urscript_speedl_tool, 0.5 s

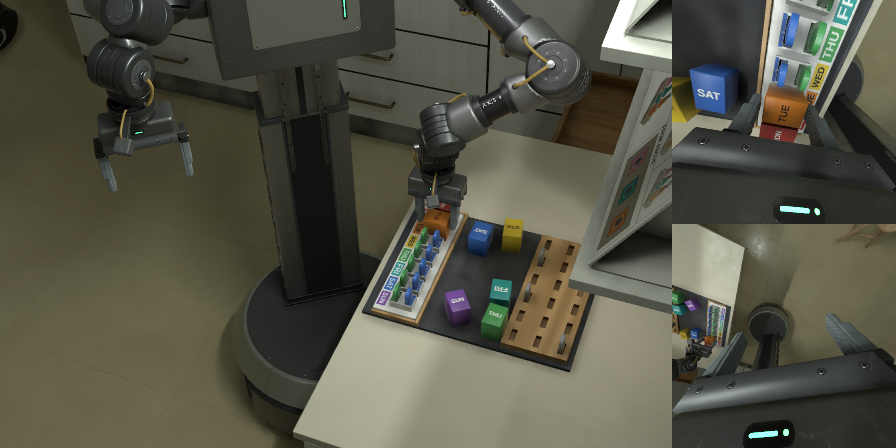R -368 1085 1187, 0 100 0, -98 0 -22, 110. L 103 1543 1506, 0 100 0, -92 0 39, 61. Base. Camera 1606, -5 71 70, 100 7 0

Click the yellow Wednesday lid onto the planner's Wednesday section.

speedl(in_tool([0.000, 0.000, 0.000, 0.00, 0.00, 0.00]), a=5) # right
rq_move(0) # right
speedl(in_tool([-0.005, -0.024, -0.079, 0.00, -0.01, 0.23]), a=5) # left
rq_move(114) # left
set_base([0.000, 0.000, 0.000])
